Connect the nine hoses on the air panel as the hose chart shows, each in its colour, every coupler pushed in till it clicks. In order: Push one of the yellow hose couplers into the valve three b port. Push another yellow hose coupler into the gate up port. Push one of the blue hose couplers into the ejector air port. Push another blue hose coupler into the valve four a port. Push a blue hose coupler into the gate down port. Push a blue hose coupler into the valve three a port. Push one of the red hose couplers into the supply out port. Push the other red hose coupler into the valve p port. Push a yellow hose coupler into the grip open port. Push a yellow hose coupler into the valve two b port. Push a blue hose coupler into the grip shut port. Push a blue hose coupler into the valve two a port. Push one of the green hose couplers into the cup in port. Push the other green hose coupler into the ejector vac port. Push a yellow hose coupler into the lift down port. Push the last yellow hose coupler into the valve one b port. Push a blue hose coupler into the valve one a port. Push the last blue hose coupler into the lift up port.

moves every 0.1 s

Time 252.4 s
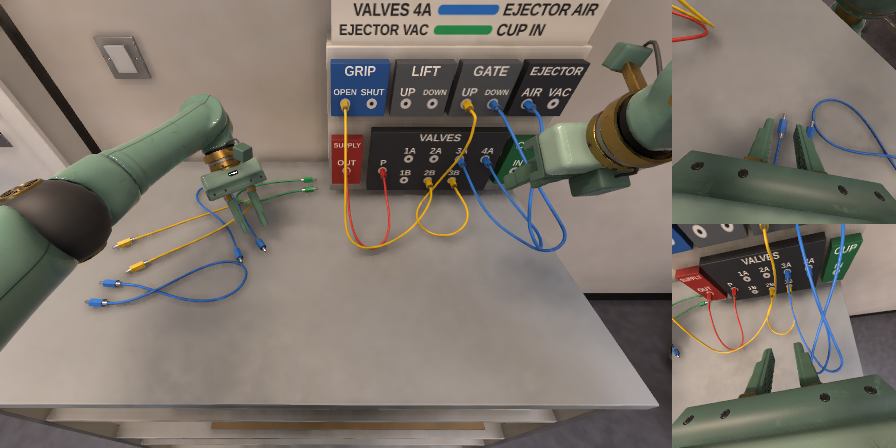C546 R566565330495582557600500509028e629537261 L460608347533582453418500442028e425557303 E500546

hold
L499499500
hold
hold
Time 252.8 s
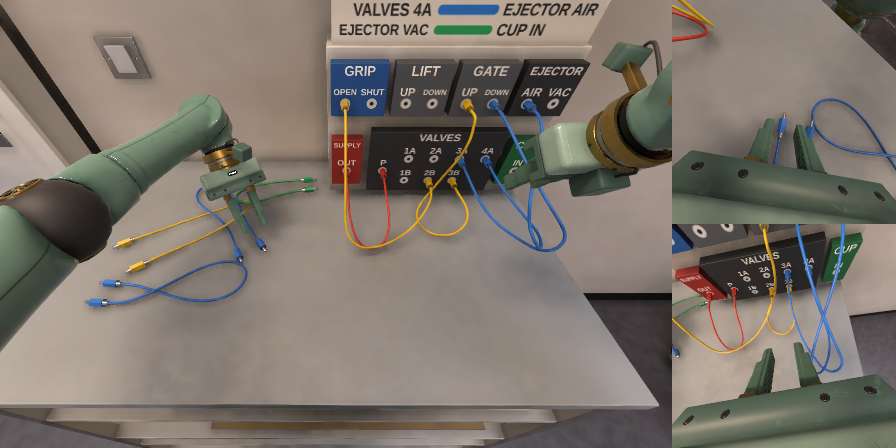C546 R566565330495582557600500509028e629537261 L460608347533582453418500442028e425557303 E500546

L501508498
L502516496500501500500
L502519496
L501516498
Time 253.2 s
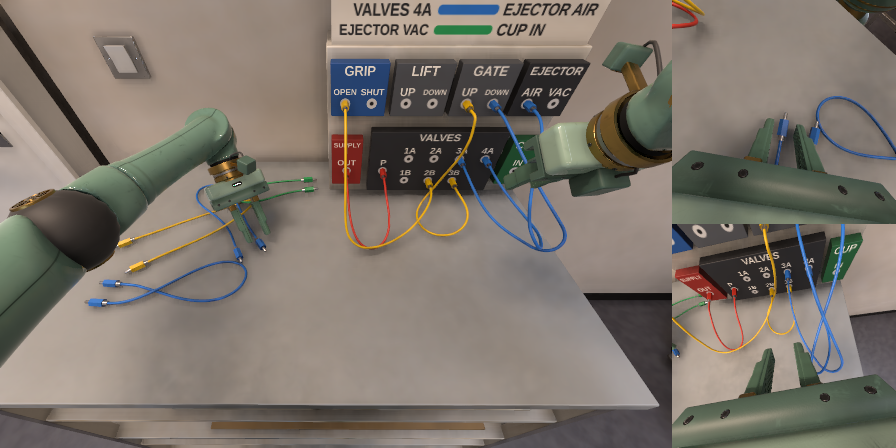C546 R566565330495582557600500509028e629537261 L461615346533582452418500443028e426560302 E500546

L500513499
L500510499
L500506499
hold
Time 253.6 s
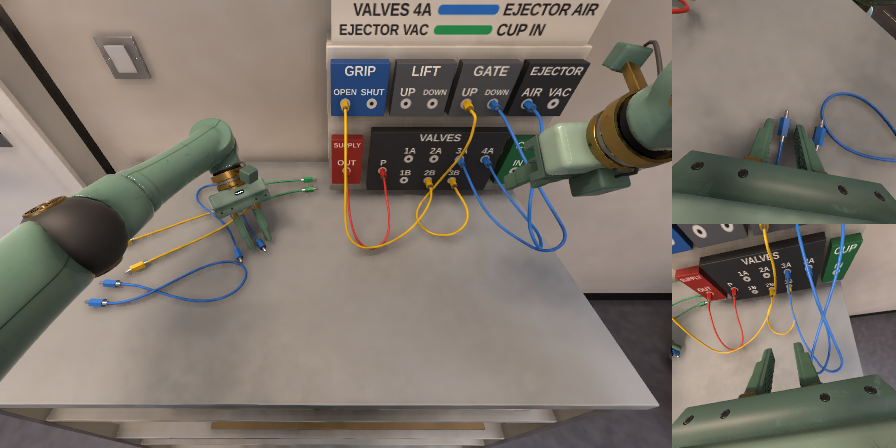C546 R566565330495582557600500509028e629537261 L461619346533582453418500443028e427562302 E500546

hold
hold
L500499500500500500472
hold
hold
